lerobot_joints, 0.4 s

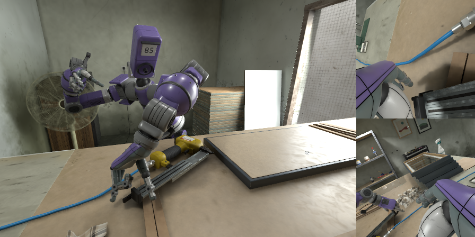R joints 102 41 -23 129 -95 78 -95, 430 -23 282, -15 83 -54, 98 20 4, 96, tips 15 -12 123, 21 106 124, 4 106 125, -13 107 122. L joints -19 136 22 66 -21 44 78, 650 398 41, 35 33 -88, -29 93 24, 70, tips 15 11 123, 15 -105 124, 6 -44 74, -10 -41 65. Torso joints 296. Camera 904 673 359, -84 -46 -29, -48 88 0
{"right_j1.pos": 101.7, "right_j2.pos": 41.2, "right_j3.pos": -23.3, "right_j4.pos": 128.6, "right_j5.pos": -94.7, "right_j6.pos": 77.5, "right_j7.pos": -95.1, "right_grip.pos": 100, "right_thumb_x.pos": 14.9, "right_thumb_y.pos": -12.0, "right_thumb_z.pos": 123.1, "right_index_x.pos": 21.1, "right_index_y.pos": 105.6, "right_index_z.pos": 124.2, "right_middle_x.pos": 3.9, "right_middle_y.pos": 106.3, "right_middle_z.pos": 125.3, "right_ring_x.pos": -12.6, "right_ring_y.pos": 106.7, "right_ring_z.pos": 121.6, "left_j1.pos": -19.0, "left_j2.pos": 136.0, "left_j3.pos": 22.2, "left_j4.pos": 65.7, "left_j5.pos": -20.8, "left_j6.pos": 44.3, "left_j7.pos": 78.4, "left_grip.pos": 73, "left_thumb_x.pos": 15.0, "left_thumb_y.pos": 11.1, "left_thumb_z.pos": 123.3, "left_index_x.pos": 15.1, "left_index_y.pos": -104.6, "left_index_z.pos": 124.0, "left_middle_x.pos": 6.3, "left_middle_y.pos": -43.8, "left_middle_z.pos": 73.6, "left_ring_x.pos": -9.8, "left_ring_y.pos": -40.6, "left_ring_z.pos": 64.9, "t1.pos": 296.2}

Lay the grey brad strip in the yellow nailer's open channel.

{"right_j1.pos": 101.7, "right_j2.pos": 41.2, "right_j3.pos": -23.3, "right_j4.pos": 128.6, "right_j5.pos": -94.7, "right_j6.pos": 77.5, "right_j7.pos": -95.0, "right_grip.pos": 100, "right_thumb_x.pos": 14.9, "right_thumb_y.pos": -12.0, "right_thumb_z.pos": 123.1, "right_index_x.pos": 21.1, "right_index_y.pos": 105.6, "right_index_z.pos": 124.3, "right_middle_x.pos": 3.9, "right_middle_y.pos": 106.3, "right_middle_z.pos": 125.3, "right_ring_x.pos": -12.6, "right_ring_y.pos": 106.7, "right_ring_z.pos": 121.6, "left_j1.pos": -17.9, "left_j2.pos": 136.1, "left_j3.pos": 21.8, "left_j4.pos": 66.1, "left_j5.pos": -20.9, "left_j6.pos": 44.7, "left_j7.pos": 78.9, "left_grip.pos": 72, "left_thumb_x.pos": 15.3, "left_thumb_y.pos": 7.0, "left_thumb_z.pos": 123.7, "left_index_x.pos": 15.2, "left_index_y.pos": -101.0, "left_index_z.pos": 124.7, "left_middle_x.pos": 6.3, "left_middle_y.pos": -43.7, "left_middle_z.pos": 74.7, "left_ring_x.pos": -9.8, "left_ring_y.pos": -40.4, "left_ring_z.pos": 65.8, "t1.pos": 296.2}
